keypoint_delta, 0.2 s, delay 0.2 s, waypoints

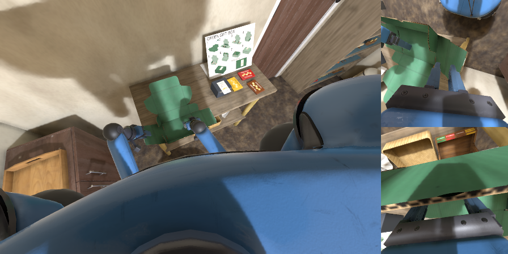R -4 815 390, -23 80 56, -93 0 -38, 83. L -255 698 248, 29 92 27, -88 37 -30, 23. Base. Head -16 67. Camera 1635, 0 92 39, 100 0 0

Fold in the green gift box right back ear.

R500508500506502500498503496 L561495541434510485497507509 B500500500
